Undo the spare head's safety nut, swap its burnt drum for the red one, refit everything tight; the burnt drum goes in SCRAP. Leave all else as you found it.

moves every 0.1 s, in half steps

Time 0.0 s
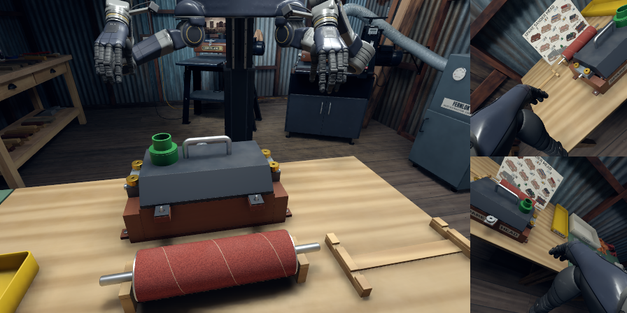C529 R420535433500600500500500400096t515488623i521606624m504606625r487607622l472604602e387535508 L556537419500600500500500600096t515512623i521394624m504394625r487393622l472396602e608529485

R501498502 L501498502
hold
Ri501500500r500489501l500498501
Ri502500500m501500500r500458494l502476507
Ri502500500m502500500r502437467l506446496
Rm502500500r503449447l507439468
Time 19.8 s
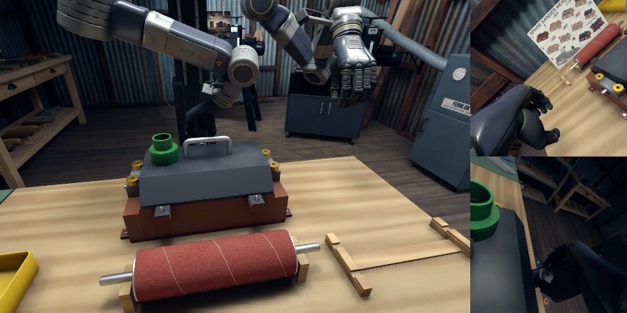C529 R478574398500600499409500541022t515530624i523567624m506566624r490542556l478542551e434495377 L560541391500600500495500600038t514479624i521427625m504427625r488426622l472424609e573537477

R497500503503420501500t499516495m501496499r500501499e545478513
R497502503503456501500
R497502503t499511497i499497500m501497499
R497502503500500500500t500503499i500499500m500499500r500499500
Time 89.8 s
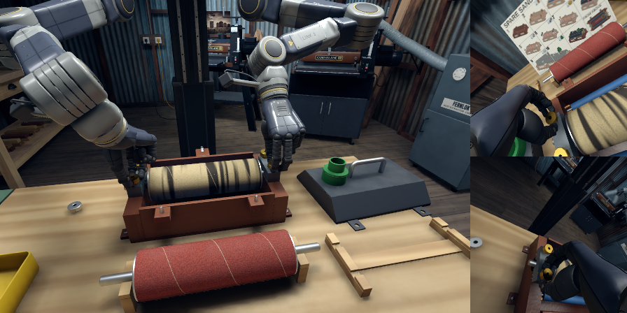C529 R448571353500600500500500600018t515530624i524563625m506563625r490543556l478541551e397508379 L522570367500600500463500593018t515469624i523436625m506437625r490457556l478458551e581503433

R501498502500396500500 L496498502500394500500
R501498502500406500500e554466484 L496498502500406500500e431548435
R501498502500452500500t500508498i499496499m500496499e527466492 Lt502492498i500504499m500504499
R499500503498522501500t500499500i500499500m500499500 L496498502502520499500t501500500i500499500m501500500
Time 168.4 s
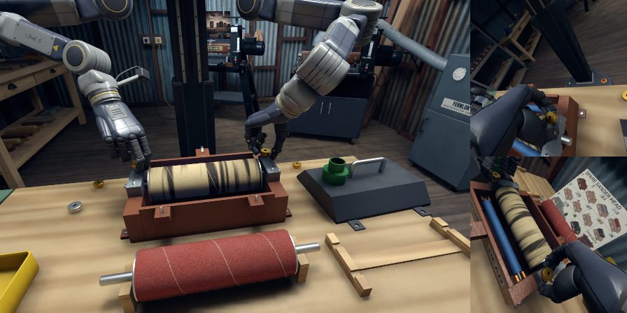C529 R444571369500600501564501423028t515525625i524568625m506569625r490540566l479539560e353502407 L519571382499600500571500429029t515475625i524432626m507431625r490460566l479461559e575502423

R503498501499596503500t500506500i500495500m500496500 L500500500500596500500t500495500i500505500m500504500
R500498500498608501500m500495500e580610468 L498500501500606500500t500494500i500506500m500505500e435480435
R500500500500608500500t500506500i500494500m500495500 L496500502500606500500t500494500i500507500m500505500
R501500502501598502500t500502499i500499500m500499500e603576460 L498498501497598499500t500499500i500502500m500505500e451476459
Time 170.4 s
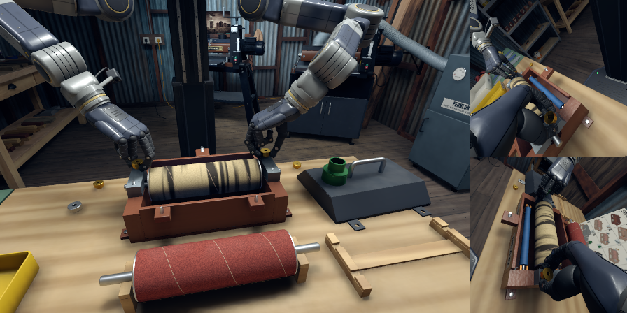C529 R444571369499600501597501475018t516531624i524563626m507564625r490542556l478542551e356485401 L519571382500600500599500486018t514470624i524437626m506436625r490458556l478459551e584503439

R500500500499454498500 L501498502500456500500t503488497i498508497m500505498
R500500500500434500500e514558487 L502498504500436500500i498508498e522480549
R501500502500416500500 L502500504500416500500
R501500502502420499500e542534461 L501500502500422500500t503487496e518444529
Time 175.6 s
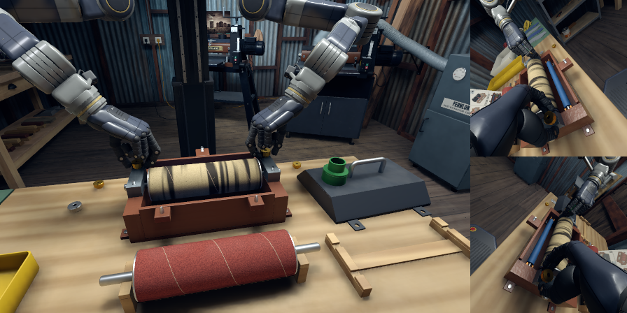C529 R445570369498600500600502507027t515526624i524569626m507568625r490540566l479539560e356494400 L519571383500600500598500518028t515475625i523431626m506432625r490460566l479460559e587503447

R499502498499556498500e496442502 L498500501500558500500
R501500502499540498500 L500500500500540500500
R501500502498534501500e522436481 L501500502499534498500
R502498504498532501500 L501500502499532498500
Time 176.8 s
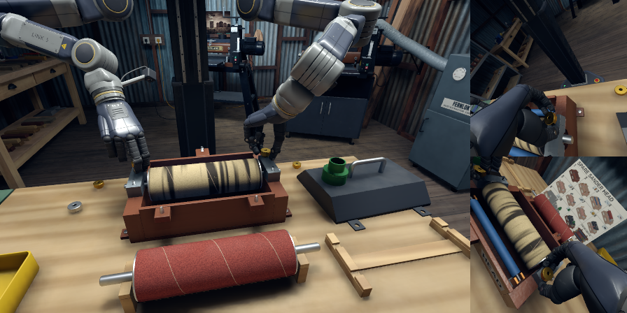C529 R445571369499600501551501414027t515526624i524568625m507568625r490540566l479539560e355504404 L519571382500600499559500420028t515475625i523431626m506432626r490460566l479460559e572501419

R503498501498606501500t500504500i500495500m500496500 L500498500500606500500t500494500i501507500m500506500
R501498502500608500500i500494500m500496500e598596456 L498498501500606500500i500507500m500506500e440478444
R502500504501598502500t500501500i500494500m500496500 L499500503500598500500t500498500m500501500
R502500504500580504500i500499500m499500500 L501500502500580500500t500494498i499505498m500503498e463480471
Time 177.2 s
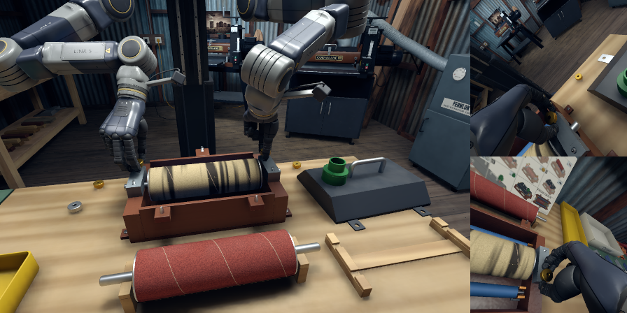C529 R445570368501600501475501403021t515528624i524563626m507565625r490540566l479539560e373525397 L518571382499600500485500401021t515471625i524436627m506436626r490460566l479460559e560496408

R502500504499520503500t501506499i499497499m500498499r500500499l500500499 L501498502500520500500t501487496i499508497m500506497r500500497l500500498
R502500504501454502500t501513497i498495498m500495498r500500497l501500497e455464507 L501498502499452498500t501482494i498510496m499509496
R499500503501414502500t501517495i498491497m500492497 L499498503500412500500r500500497l501500497
R497500503500396500500r500500497l501501497e401414538 L499498503498396501500i498510497m499510496r500500497e552522547
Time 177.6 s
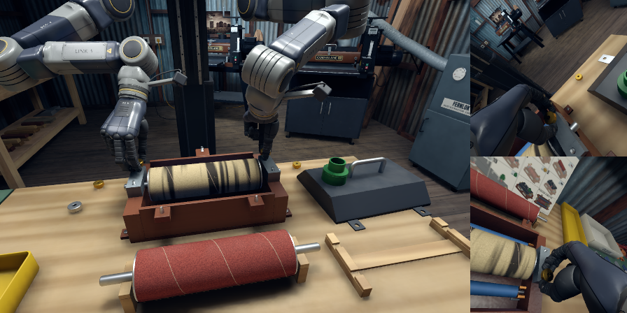C529 R445571368499600501494501400018t516530624i523562625m506564625r490540564l479539557e368521399 L519571382500600500505500400018t514469624i524437625m506436625r490460563l479460557e563498410

R497498503502390499500t501517495i499491497m500493497r500500497l501500497 L499498503498390501500t503483495m500509497l501499498
R497500503502392499500t500516495e435380525 L499498503501394502500r500500497l500499498e562514569
R499500503499412498500r500500497l500500498 L501496502501414502500
R498498501501436497500 L501496502500436500500r500499497l500500498
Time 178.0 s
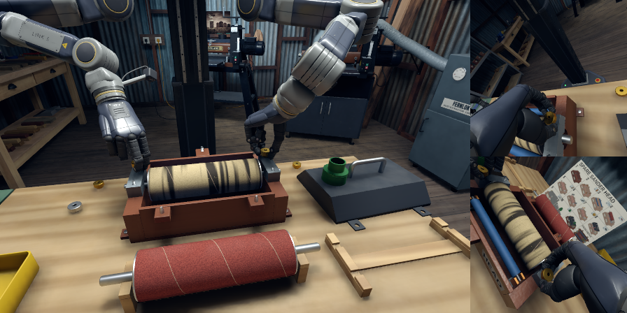C529 R445571369498600500565502424018t516530624i524562625m506564625r491540560l480539554e354498404 L519571382500600499573500431018t514470624i524437626m506437626r490460560l479459554e575501423

R498498501501446497500r499500497l500500498 L501498502500448500500
R499500503502448499500 L501498502500450500500r500499498l500499498e525504541
R499498503500454500500m499492497r500501498l500501498e546392462 L501498502498454501500
R497498499499462498500e534440478 L501498502498462501500r499499499l500499498
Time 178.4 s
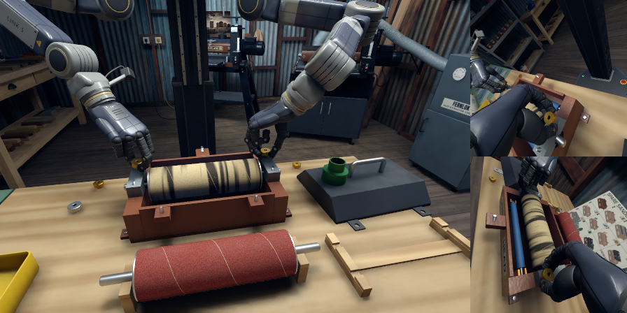C529 R445571369498600501589502454018t515531624i524562625m506564625r490540558l479539552e360475398 L519571382500600499593500464018t514469624i524437626m506437626r490459557l478459552e581502432

R497498497499466498500e502500499 L499496503500466500500
R499498498498466501500r499501499l500501499 L499496503500466500500
R499500498500466500500 L499498503500468500500r500499499e512496526
R499498498500466500500 L499498503500468500500
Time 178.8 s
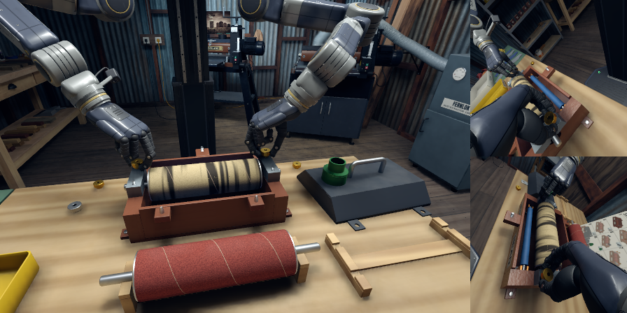C529 R445571369499600500598501478017t516530624i524562625m506564625r490541557l478541551e358481399 L519571382500600500599500489018t514469624i524437626m506436626r490458556l478458551e584502439

R499498498500460500500m500493498r500502499l500501500 L499498503500462500500
R499498498500438500500e507564492 L501498502500438500500e520482544
R499498498502418499500 L501498502500418500500
R499498498502422499500e539540465 L501498502500422500500e517454532
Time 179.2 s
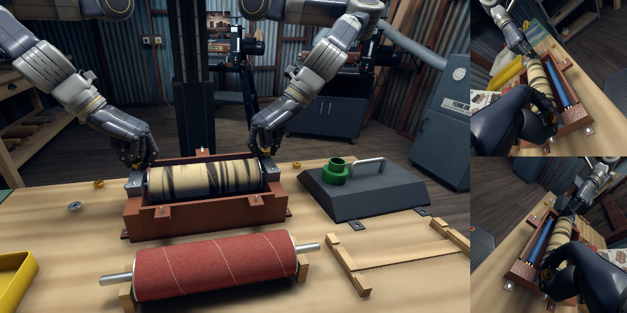C529 R444570369499600500597501523017t516531624i524563625m506564625r490543556l478542551e359494398 L519571383500600500594500533018t514469624i524437626m506436626r490457556l478458551e588498448

R501498497500438500500 L501498502500438500500e507436506
R502498499500446500500t498515495 L501498502500448500500
R502498499500450500500 L500498504500452500500e499454494
R502498499500450500500e526504480 L498498505500452500500e503510512
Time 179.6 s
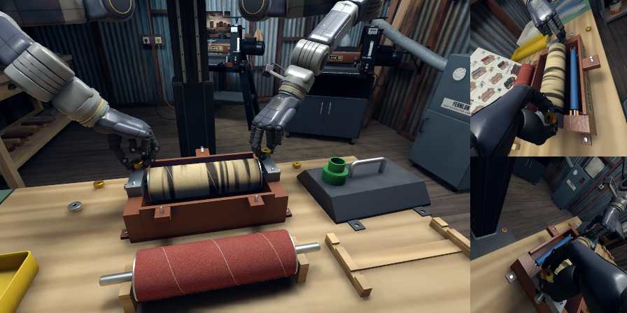C529 R444570369499600500579501561017t516531624i524563625m506564625r490543556l478542551e366497391 L519571383500600500572500569018t514469624i524437626m506436626r490457556l478458551e589486448

R502498499500446500500e548500465 L498498505500448500500e507560530
R502498499501444502500 L499498503500444500500t505484495
R502498499500444500500 L499498503500442500500
R502498499500432500500e563498465 L499498503500430500500
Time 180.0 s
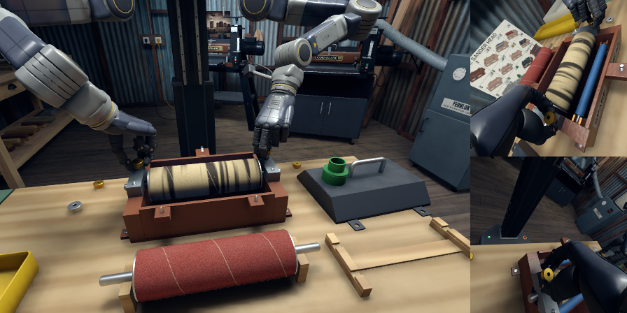C529 R444570368500600500548500588017t515531624i524563625m506564625r490543556l478542551e376497385 L519571383500600500539500592018t514469624i524437626m506436626r490457556l478458551e589502455

R504498498500410500500e584488458 L499498503500410500500
R504498500500394500500 L498498501500394500500
R504498500500390500500e589484469 L498498501502388499500e425606426
R504498500501396502500 L499498503502394499500e423572412
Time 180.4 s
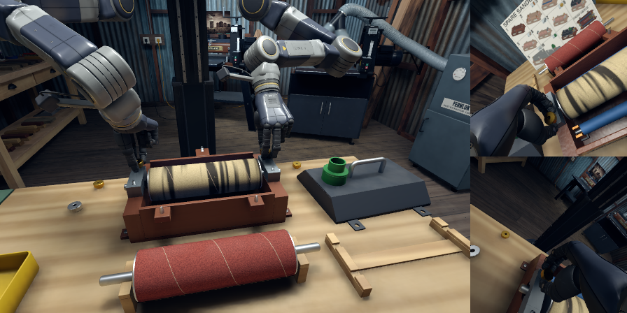C529 R445570368500600500476500597017t515531624i524563625m506564625r490543556l478542551e393495377 L518571382499600500466500594018t515470624i524438626m506437626r490457556l478458551e578527448

R505498502501406502500 L499498503502406499500
R503498503500432500500 L497498503502432499500
R503498503500468500500e513512499 L498498505501468497500
Re501528502 Le492500486
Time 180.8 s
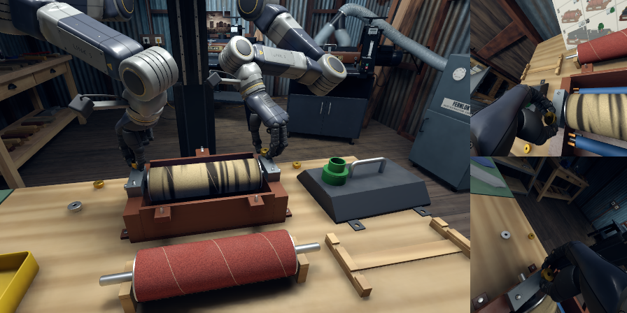C529 R445570368500600500433500574017t515531624i524563625m506564625r490543556l478542551e400493375 L518571382499600499426500567018t515470624i524438626m506437626r490457556l478458551e566536438

R503498503500512500500t499509498i499494499m500495498 L500498504502512499500t502489497i499506498m500505498
R502498504498544501500t500501500i500499500m500499500e486504504 L499498503502544499500t500498500i500501500m500501500
R502498504498576501500t500499500i500501500m500501500 L499498503500576500500t499501500i500499500m500499500
R502498504497596499500t501498500i500503500m500502500e446514516 L500498504500596500500t500502500i500498500m500497500e580426565
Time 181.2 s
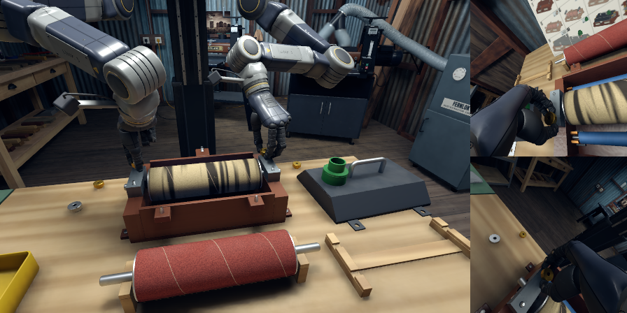C529 R445570368499600500459500591020t514530624i525564626m506566626r490543556l478542551e396497377 L519571382500600500450500587020t515472625i524437626m506436626r490457556l478458551e574529443

R501498502499606498500t501497500i500503500m500503500 L500498504500606500500t500503500i500496500m500496500
R498498501500608500500m500502500 L498498505502610499500t500504500i500496500m500496500e569386556
R496498502500600500500t500499500 L499498503500600500500t500502500
R496498502500578500500i499501500 L500498500499576503500
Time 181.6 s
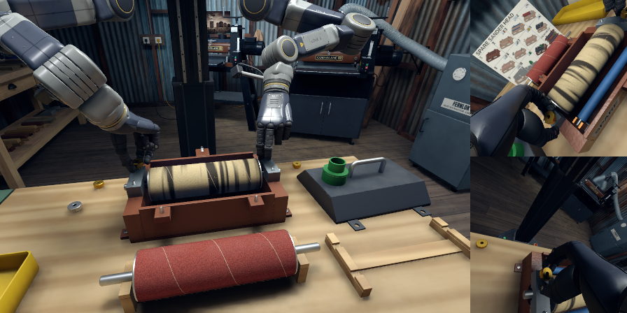C529 R445570368499600500536501593025t515527624i525567626m506568626r490543556l478542551e379501384 L519571383501600501526499596029t515475625i524432626m506432626r490457556l478458551e588506454

R497500503500558500500t500499500r500499502l500500503 L500498500499558503500e513398481
R499500503500552500500i499501499r500498506l501498505 L500498500501554502500r500502503l500501501
R499498503499550498500r500498504l500499503e460504529 L500498500501552502500r500503503l500502505
R499498503499546498500r500497504l501498504 L501498497498546501500r500503503e487444466
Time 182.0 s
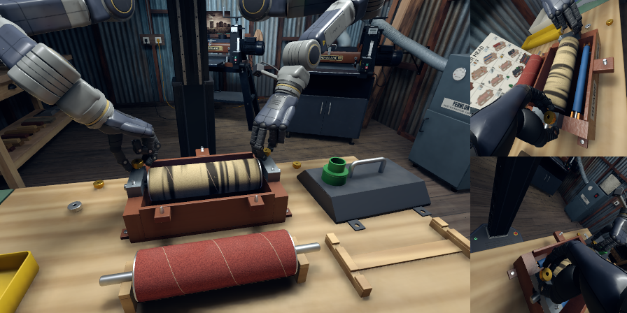C529 R445570368499600500572500570026t515526624i524568625m506568626r490541560l478540555e369503391 L519571383500600501564499577029t515475625i524432626m506431626r490459558l478460552e589483447

R497498503498544501500t500499500r500498504l501499504 L501498497498542501500r500500502
R497500503498542501500l501499503 L498498501498544501500r500500502l501501502
R499500503500542500500l500500502 L497498503500544500500r500499504l501501503
R502498504500548500500r500501502e471496528 L499498503500548500500r500500504
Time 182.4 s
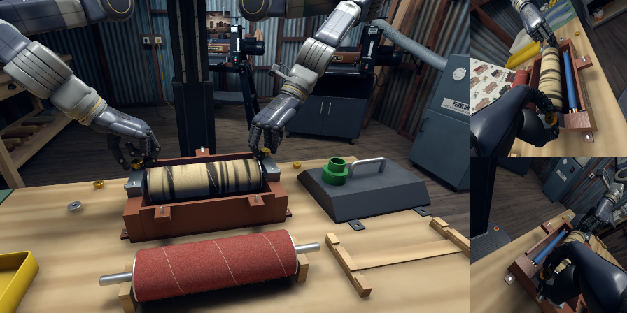C529 R445570368499600500590501543027t515526624i524568625m506568626r490539564l479539559e361504397 L519570382501600500585500552029t515475625i524432626m506431626r490460561l479461557e589489448

R499498503500564500500l500500501e465482533 L499498503500566500500r500499503
R496500502498580501500 L498500501500584500500r500500502l500500501
R496500502498578501500m501501500e470460527 L498500501498580501500r500500502l500500501e476532447
R501498502499564498500 L498498501500564500500
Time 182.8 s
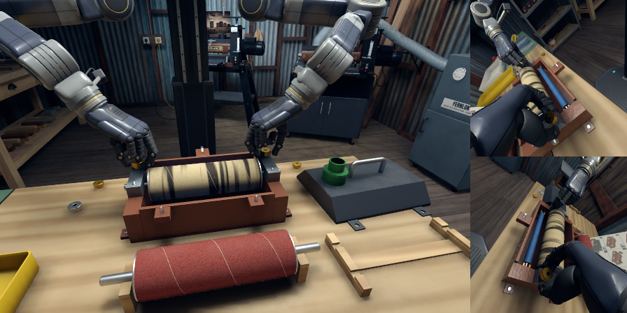C529 R444570368498600500599502490027t515526624i524568625m506568626r490540566l478539559e354497404 L519570382500600499600500500029t515475625i524432626m506432626r490460565l478461559e586499441

R501498502499554498500 L499500503500554500500
R502498504500552500500e504450489 L499500503500552500500e477502453
R501498506500554500500 L501500502499552498500
R502500505500556500500 L502498499499556498500
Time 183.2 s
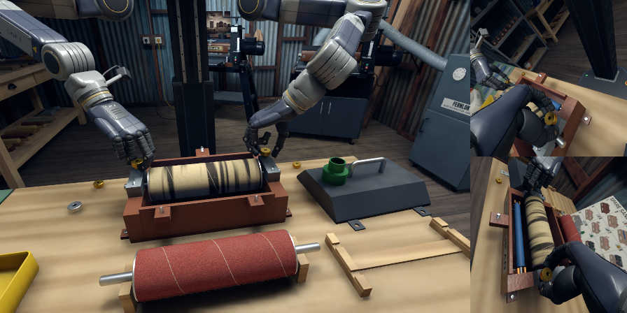C529 R444570369498600501587502452028t515526624i524568625m507569625r490540566l478539559e353489404 L519570382499600499592500460029t515475625i524432626m506432626r490460566l478461559e581499431

R501500502500558500500 L498498501499558498500e468494449
R500498500500562500500 L498500501499560498500
R500498500498576501500 L499500503500574500500e453492440
R500498500498596501500 L499498503500594500500
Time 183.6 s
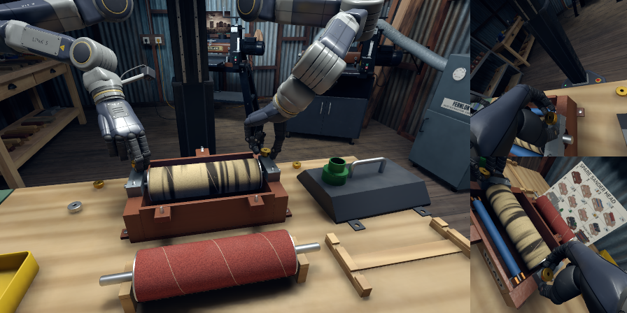C529 R445570369499600501554502416028t515526624i524568625m507569625r490540566l478539559e354509408 L519570382499600499562500421029t515475625i524432626m506432626r490460566l478461559e573498419

R502498499498608501500e580608468 L500500500499606498500e435482433
R503498501498610501500 L500500500499608498500
R501500502499600503500e607576460 L498498501500600500500e447478456
R502502504500588504500t500501501i500499501m500497500 L499500503500586500500t500497500i500505500m500504500
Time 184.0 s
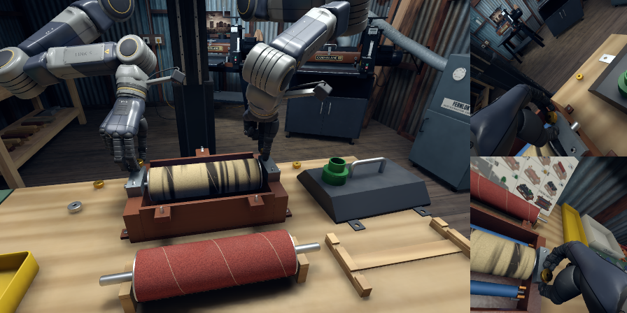C529 R445570368501600501478501403028t515526624i524568625m507569625r490540566l478539559e373530401 L518570382499600500487500401029t515475625i524432626m506432626r490460566l478461559e560494407

R502500505500554504500t500504501i500496501m500495500 L499498503499552498500t500494500i500507500m500506500
R501500506501518502500t500505500i500495500m500495500 Li499508500m500506500
R499500503t500506500i500493500m499499500 Lt500495500i499502499m500501499
Rt500506499i500498499 Lt500497499i499505498m500503498
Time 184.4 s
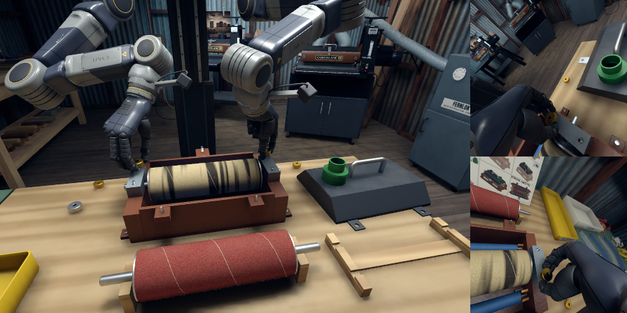C529 R445570369500600501455501411021t515529625i524565626m507566626r490540566l478539559e381534399 L519570382500600500464500407021t515471625i524436627m506436626r490460566l478461559e557493405

Ri500496499m500496499 Lt501490497i499508497m500506497r500500498l500499499
Rt501510497i499494498m500493498r500500498l501500498 L499500503t501488496i499510497m500508497r500500497l501500497
Rt501512496i499492498m500492497r500500497 Lt501487496i498510497m500508497l501499497
Rl501500497 Lr500500497
R501500502r500500497 Lt502487496m500508497r500500497l501499498
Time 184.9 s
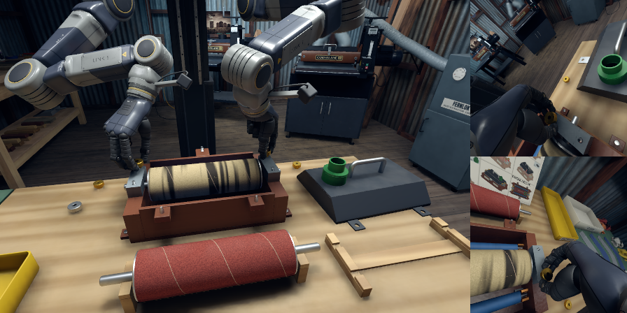C529 R445570369500600501455501411018t515531624i524563626m506564625r490540563l479539557e381534399 L519570382500600500465500406018t515470624i524437626m506436625r490460562l479460556e557493405

Rr500500497l501500498 L498498501t502486496l500500498
R502500504r500500497l500500498 Lr500500497l500500498
Lt502484495i498511497m500509497l500500498
Rt501513496m500493497r500500497l500500498 Lr500499497l500499498
Rt501515495i498491497m500492497l500501498 Ll500499498
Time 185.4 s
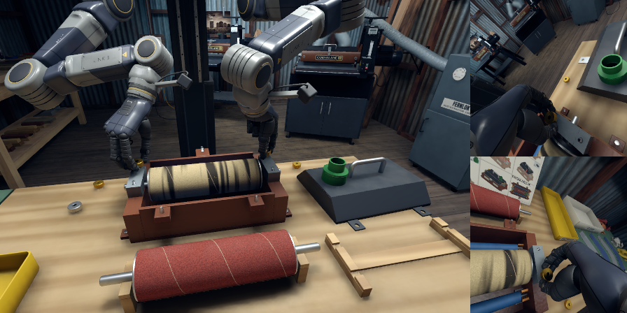C529 R445570369499600501455500411018t515531624i524563626m506565625r490540560l479539554e381534399 L518570382500600500465500406018t515469624i524437626m506436626r490460558l479460553e557493405

R502500504500486500500t501516495m500491497r500501498l500501498 L498496501499488503500
R501498502500454500500l500501498e451468504 L500496500499454503500r499499499l500499499e516506510
R501496502500424500500r500501499 L500496500500424500500
R499496503502404499500r499501499l500501499e400426532 L500496500500404500500e544518535
